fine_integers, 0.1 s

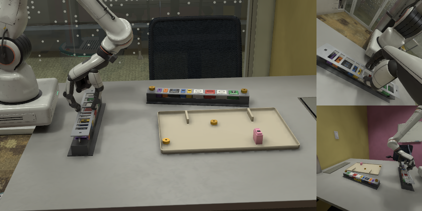R 311 -79 91, -1 -2 -100, -100 10 1, 36, tips 20 39 176, 33 94 177, 9 98 178, -14 61 80, -32 60 73. Base. Camera 443 -1548 741, 8 91 -41, 100 -10 -2
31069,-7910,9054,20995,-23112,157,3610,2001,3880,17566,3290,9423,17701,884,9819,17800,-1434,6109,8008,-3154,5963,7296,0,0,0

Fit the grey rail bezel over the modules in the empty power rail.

31092,-7989,8622,20847,-23355,19,2120,2313,5868,16980,3206,8665,17494,818,8755,17441,-1450,6124,7996,-3103,5966,7311,1,-1,0
